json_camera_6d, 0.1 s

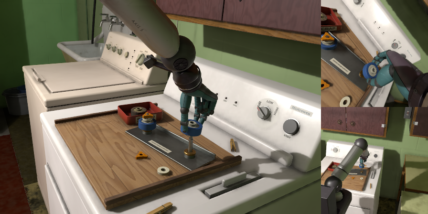R 88 44 797, -4 93 36, 61 -27 74, 51, tips 15 12 125, 24 78 126, 6 77 125, -10 42 56, -22 41 51. Base. Camera 445, 4 -93 -36
{"arm": {"position": [0.088, 0.044, 0.797], "rotation": [-0.788, -0.249, 0.563, 0.615, -0.266, 0.743], "gripper": 0.051, "thumb": [0.015, 0.012, 0.125], "index": [0.024, 0.078, 0.126], "middle": [0.006, 0.077, 0.125], "ring": [-0.010, 0.042, 0.056], "little": [-0.022, 0.041, 0.051]}, "base": [0.000, 0.000, 0.000]}

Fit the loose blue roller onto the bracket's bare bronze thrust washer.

{"arm": {"position": [0.088, 0.045, 0.797], "rotation": [-0.789, -0.224, 0.572, 0.615, -0.269, 0.741], "gripper": 0.036, "thumb": [0.016, 0.031, 0.122], "index": [0.023, 0.068, 0.124], "middle": [0.006, 0.068, 0.123], "ring": [-0.011, 0.042, 0.057], "little": [-0.021, 0.041, 0.051]}, "base": [0.000, 0.000, 0.000]}
